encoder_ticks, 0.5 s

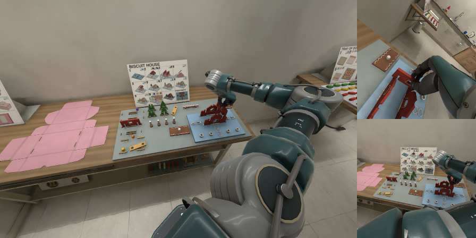R joints 106 97 -117 100 52 -101 123, 317 -618 147, -1 -6 -100, -48 -87 5, 3, tips 15 35 124, 24 54 126, 7 53 126, -10 42 58, -22 41 53. Torso joints 710. Base. Head -43 49. Camera 109 -60 629, 48 -45 -75, -68 -73 0
3260,3154,719,3187,2637,895,3442,3,15,35,124,24,54,126,7,53,126,-10,42,58,-22,41,53,710,0,0,2048,1559,2602

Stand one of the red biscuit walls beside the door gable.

3234,3143,695,3176,2641,936,3471,0,15,41,122,23,51,125,6,49,124,-11,42,58,-22,41,52,710,0,0,2048,1560,2602
